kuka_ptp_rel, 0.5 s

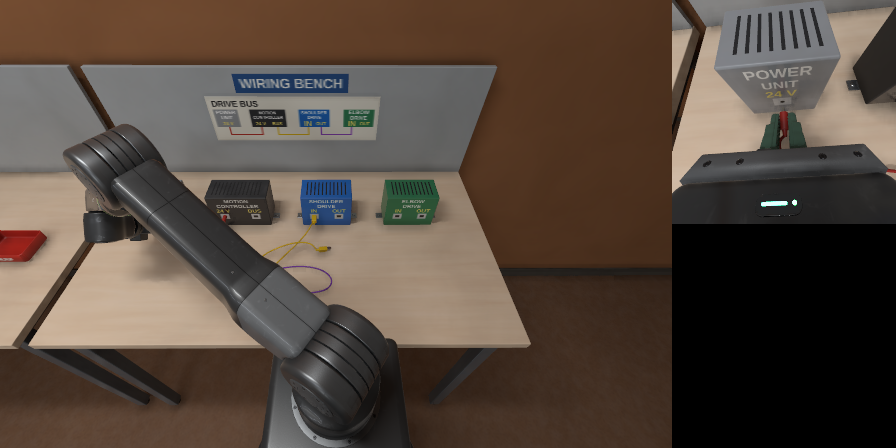R joints -55 74 47 124 -45 -88, 563 561 56, 71 0 -70, 0 -100 0, 11. Torso joints 537. Base. Head 0 48. Camera -90 3 777, 67 0 -74, 0 -100 0

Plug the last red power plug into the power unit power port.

PTP_REL {A1 0.93, A2 0.38, A3 -0.85, A4 0.45, A5 1.03, A6 -1.30}
GRIP(0.0)
